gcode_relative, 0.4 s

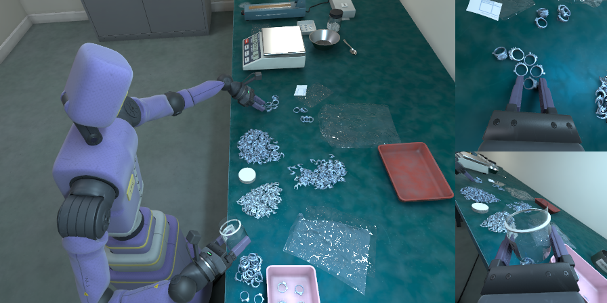R 388 -140 124, 71 71 0, 61 -61 50, 57. L 473 465 14, 77 -7 -64, -9 -100 0, 25. Camera 434 -489 881, -8 64 -77, 100 3 -8

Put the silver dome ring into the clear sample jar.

T1 G91 G1 X0.0 Y0.3 Z0.1 A0.0 B0.0 C0.0 S47.4
T2 G91 G1 X0.7 Y-9.3 Z41.3 A-0.1 B-0.1 C-3.3 S22.8
